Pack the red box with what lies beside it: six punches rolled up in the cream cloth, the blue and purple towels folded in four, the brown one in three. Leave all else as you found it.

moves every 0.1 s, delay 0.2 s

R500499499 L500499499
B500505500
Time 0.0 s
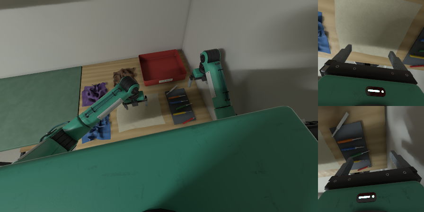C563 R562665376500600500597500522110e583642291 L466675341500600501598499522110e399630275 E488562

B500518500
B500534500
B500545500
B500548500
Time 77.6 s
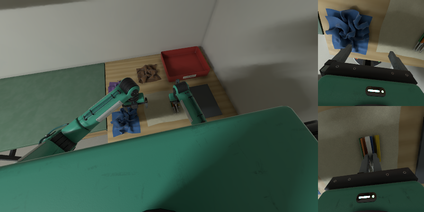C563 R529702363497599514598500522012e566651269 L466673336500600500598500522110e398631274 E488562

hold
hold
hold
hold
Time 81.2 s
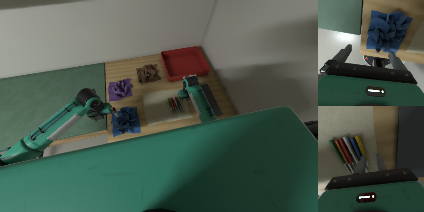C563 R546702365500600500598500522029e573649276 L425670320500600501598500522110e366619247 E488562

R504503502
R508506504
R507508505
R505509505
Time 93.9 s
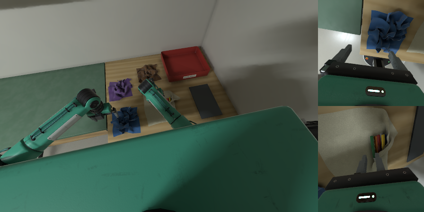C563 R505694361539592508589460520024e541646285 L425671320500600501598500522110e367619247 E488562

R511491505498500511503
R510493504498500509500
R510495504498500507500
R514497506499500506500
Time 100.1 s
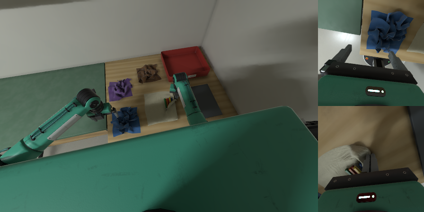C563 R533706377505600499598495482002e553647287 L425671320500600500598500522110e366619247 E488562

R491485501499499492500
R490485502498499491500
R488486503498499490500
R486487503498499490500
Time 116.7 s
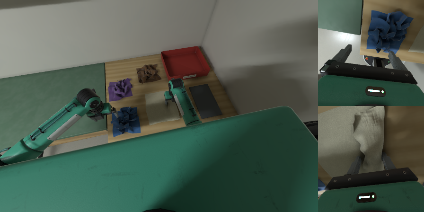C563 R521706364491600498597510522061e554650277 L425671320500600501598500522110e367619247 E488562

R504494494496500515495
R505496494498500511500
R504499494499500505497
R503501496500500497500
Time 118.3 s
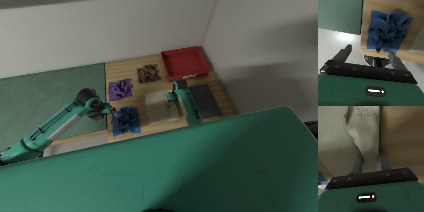C563 R524707362489599498597511522046e556651274 L425671320500600501598500522110e366619247 E488562

R501502499501500498500
hold
hold
hold
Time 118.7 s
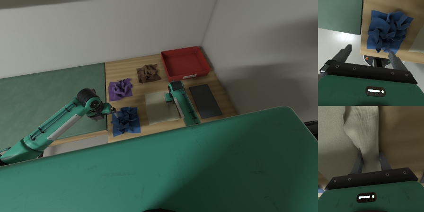C563 R524707362499600500598500522046e555651274 L425671320500600501598500522110e367619247 E488562

hold
R502501499500500500495
R503501500
R503501500500500500496
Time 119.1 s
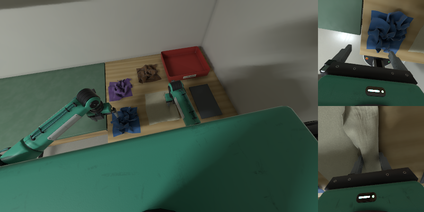C563 R524707362499600500598500522046e555651274 L425671320500600501598500522110e366619247 E488562

R504501500
R503501499500500500492
R503501499
hold
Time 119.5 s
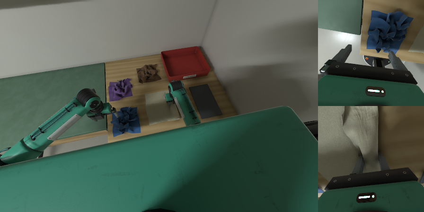C563 R524707362500600500598500522040e555651274 L425671320500600501598500522110e367619247 E488562

hold
R502502499500500500492
hold
hold
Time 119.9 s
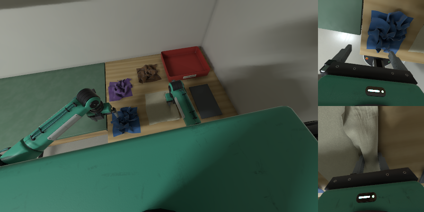C563 R525707362500600500598500522038e555651274 L425671320500600501598500522110e367619247 E488562

hold
hold
R502501499
R503500499
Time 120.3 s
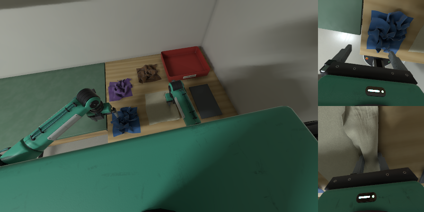C563 R525707362500600500598500522038e555651274 L425671320500600501598500522110e367619247 E488562

R503499499500500498500
R502498499501500496500
R502496499501501494500
R502496499502500491500
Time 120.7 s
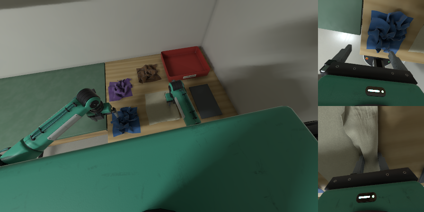C563 R525707362501600500598499522038e555651274 L425671320500600501598500522110e366619247 E488562

R502495500502500489500
R501494500503500488492
R501493500503500488500
R502495499503500488492
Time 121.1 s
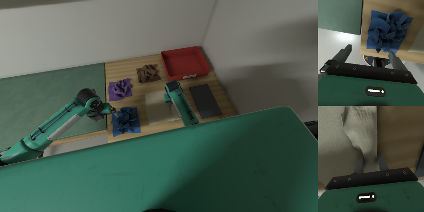C563 R525706362513599503597486522037e555650275 L425670320500600500598500522110e366619247 E488562

R501494499503500487500
R501494499503500487492
R501493499503500487500
R501492499503500487494
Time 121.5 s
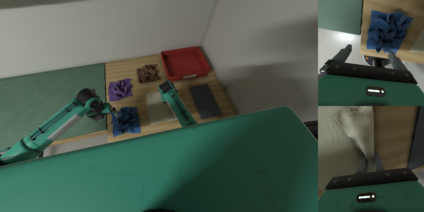C563 R525703362531595507592468521021e553650276 L425670320500600501598500522110e366619247 E488562

R501493500503500487500
R501493500503500487495
R500493499503500487500
R499493499503501488495
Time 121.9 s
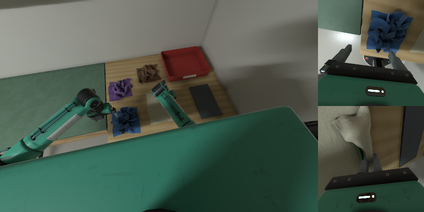C563 R525701362549586511584450519013e551649279 L425670320500600501598500522110e366619247 E488562

R499493499502500489500
R500493499502500490500
R500494499502500491500
R500495499502500492500
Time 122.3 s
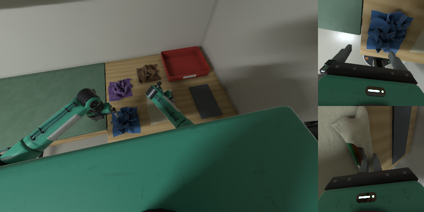C563 R525698362564576514574435516013e548648281 L425671320500600501598500522110e367619247 E488562

R500495499502500493500
R501496499501500494500
R501497499501500496500
hold
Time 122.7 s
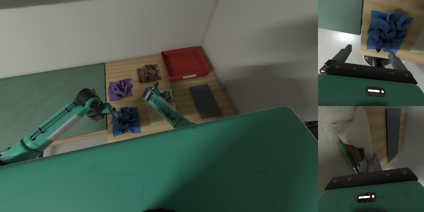C563 R525697362572567516565426514013e546647283 L425671320500600501598500522110e367619247 E488562

hold
hold
hold
hold
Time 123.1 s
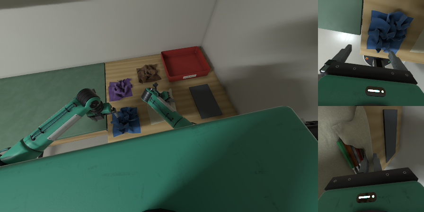C563 R525696361575564517563423514013e545647284 L425671320500600501598500522110e367619247 E488562

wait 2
R501500499500500503500
R502501500499500506500
R503502500498500509500
R503502499498500510500
R503502499498500511500
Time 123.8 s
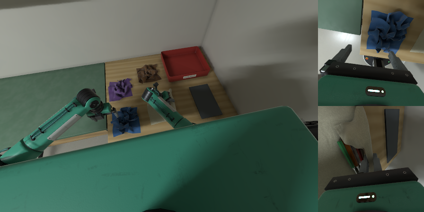C563 R525697362572568516566426514013e546647283 L425671320500600501598500522110e367619247 E488562

R503503500497500513500
R504503500497500514500
R504504500497500515500
R503504500497500515500
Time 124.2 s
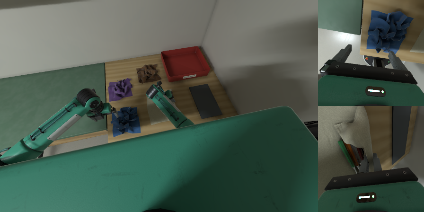C563 R526698362559579513577439517013e549648280 L425671320500600501598500522110e367619247 E488562

R503503500497500515500
R504503499497500515500
R504503500497500515500
R503504500497500515500
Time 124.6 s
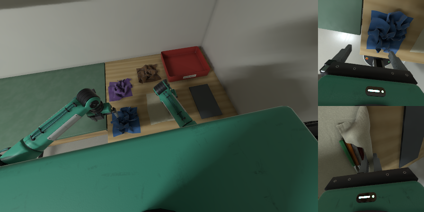C563 R526700362543590510588456519013e552650277 L425671320500600501598500522110e366619247 E488562

R503504500497500514500
R503503499498500512500
R502501500498500511500
R502501500498500509500
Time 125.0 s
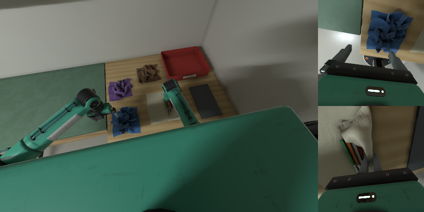C563 R528702362520598504596480521013e555650275 L425671320500600501598500522110e366619247 E488562

R502501500499500508500
hold
hold
hold
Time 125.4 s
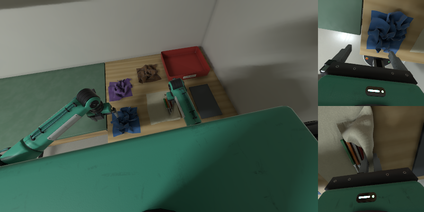C563 R528703363507600502597492522013e556651274 L425671320500600501598500522110e366619247 E488562

R501499499499500500500
R501500499499500500510
R500500499500500500506
R499500499500500500506
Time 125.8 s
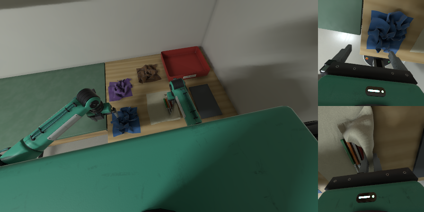C563 R529703363505600501597495522013e556651274 L425671320500600501598500522110e366619247 E488562

R498499498
R498499498500500500506
R498499499
R498499499
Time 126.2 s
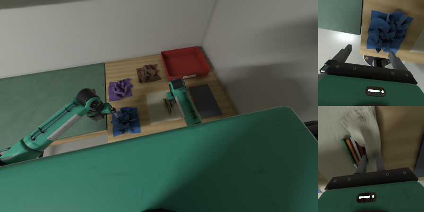C563 R528703362505600501597495522031e556651274 L425671320500600501598500522110e366619247 E488562

R499497499500500501500
R499494499
R499492499500500501500
R498491499500500501518
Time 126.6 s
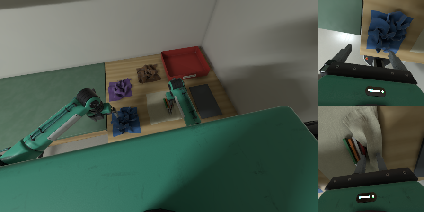C563 R527703362505600501598495522031e555651274 L425671320500600501598500522110e366619247 E488562

R498490499500500502500
R497489500500500502536
R496489500
R495489501500500501526
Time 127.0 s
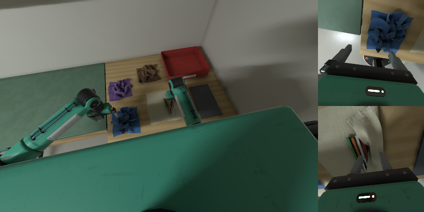C563 R526699362502600501598497522059e555651274 L425671320500600501598500522110e366619247 E488562

R495491501
R494493501499500502514
R494495501
R496497501
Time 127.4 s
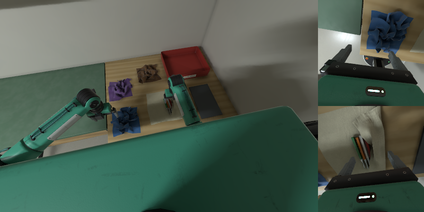C563 R523695363501600501598499522106e553650275 L425671320500600501598500522110e366619247 E488562

R498499500
hold
hold
hold
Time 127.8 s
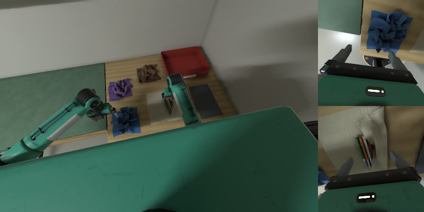C563 R522694363500600500598500522110e552650276 L425671320500600501598500522110e366619247 E488562

R501504500
R501510500
R502514500
R502517500
R502518501
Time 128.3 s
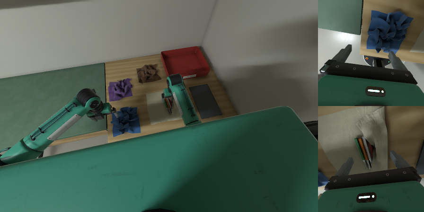C563 R522696363500600500598500522110e552650276 L425671320500600501598500522110e366619247 E488562

R502518501
R502515501
R501511500
R501506499
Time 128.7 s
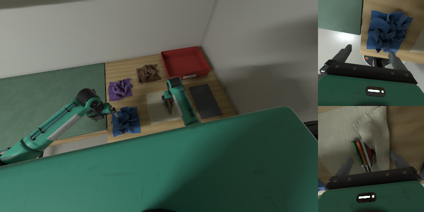C563 R522704364500600500598500522110e552650276 L425671320500600501598500522110e366619247 E488562

hold
hold
hold
hold
